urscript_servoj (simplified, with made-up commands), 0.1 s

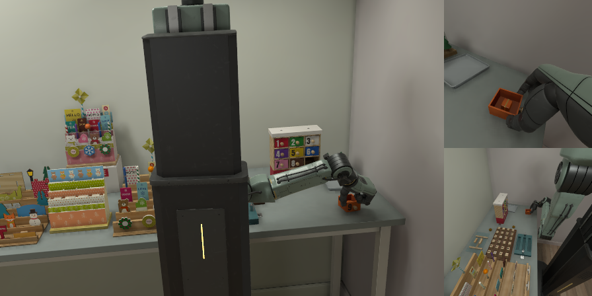R joints 88 8 98 28 -72 -3, 239 -527 41, 42 10 -90, 23 -97 0, 32, tips 19 21 149, 19 91 150, 8 52 82, -13 49 74. Torso joints 665. Base. Camera -1219 -98 781, 94 3 -33, 1 -100 -5
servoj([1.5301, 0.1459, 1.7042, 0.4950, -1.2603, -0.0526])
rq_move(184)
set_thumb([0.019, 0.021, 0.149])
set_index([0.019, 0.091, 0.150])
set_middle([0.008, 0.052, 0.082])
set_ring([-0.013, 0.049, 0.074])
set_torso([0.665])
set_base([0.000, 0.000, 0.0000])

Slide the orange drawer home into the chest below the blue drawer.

servoj([1.5140, 0.1374, 1.7636, 0.5014, -1.2928, -0.0066])
rq_move(217)
set_thumb([0.020, 0.034, 0.147])
set_index([0.022, 0.077, 0.148])
set_middle([0.008, 0.052, 0.078])
set_ring([-0.013, 0.050, 0.071])
set_base([0.000, 0.000, 0.0001])
